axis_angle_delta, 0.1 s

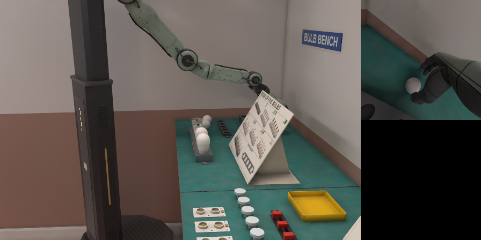R 721 -314 62, 0 0 -100, 87 -49 0, 72, tips 19 11 149, 31 102 150, 8 101 150, -13 49 80. Base. Camera -605 -1590 593, 49 82 -28, 86 -52 -2

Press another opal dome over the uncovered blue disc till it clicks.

position: 0.0 0.0 -2.2; rotation: -0.39 -0.88 -0.27 0.1; gripper: 7.2; thumb: 0.0 0.0 0.0; index: 0.0 0.0 0.0; middle: 0.0 0.0 0.0; ring: 0.0 0.0 0.0
base: 0.0 0.0 0.0
